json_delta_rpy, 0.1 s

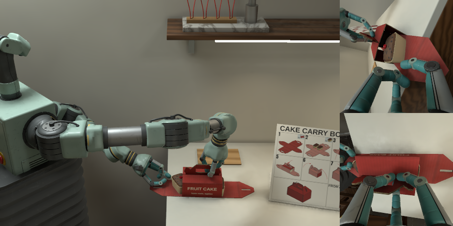R 596 -386 87, -4 19 -98, 20 -96 -19, 6, tips 0 -11 146, 9 4 146, -11 6 146. L 500 -241 33, 47 -80 -38, -83 -25 -50, 24, tips 0 18 136, -17 9 108, -20 -11 146. Base. Camera -477 -1259 1102, 61 63 -48, 71 -70 0

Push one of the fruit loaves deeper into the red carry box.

{"right": {"grip": 0.04}, "left": {"position": {"x": -6.4, "y": -6.4, "z": -1.4}, "rotation": {"roll": 0.5, "pitch": 0.1, "yaw": 5.2}}}
